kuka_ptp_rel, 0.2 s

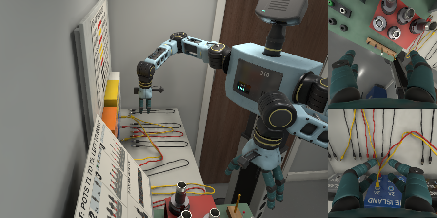R joints 70 94 -83 119 81 -81 -35, 358 -424 1025, -3 -7 -100, 48 88 -8, 25, tips 19 -20 131, 19 21 131, -19 20 131, -19 -20 131. L joints 80 56 -63 102 -91 110 -46, 472 270 1175, 0 0 -100, 0 -100 0, 112, tips 19 66 131, 19 -66 131, -19 -66 131, -19 66 131. Torso joints 824. Base. Camera 952 484 1646, -54 -68 -49, -80 60 5

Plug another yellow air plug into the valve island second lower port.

R: PTP_REL {A1 -2.31, A2 10.14, A3 -2.73, A4 4.43, A5 0.67, A6 6.90, A7 -6.89}
R: GRIP(24.6)
L: PTP_REL {A1 0.00, A2 -0.22, A3 -0.09, A4 -0.44, A5 -0.14, A6 -0.03, A7 -0.23}
